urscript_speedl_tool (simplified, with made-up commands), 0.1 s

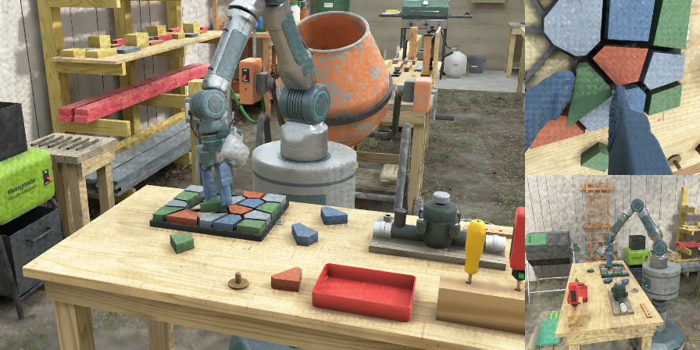R -101 558 1421, 15 98 -15, 69 -22 -70, 45. Base. Camera 625, 0 33 95, 100 1 0

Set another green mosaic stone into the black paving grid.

speedl(in_tool([0.002, -0.001, 0.033, 0.00, 0.00, 0.00]), a=5)
rq_move(155)
set_base([0.000, 0.000, 0.00])
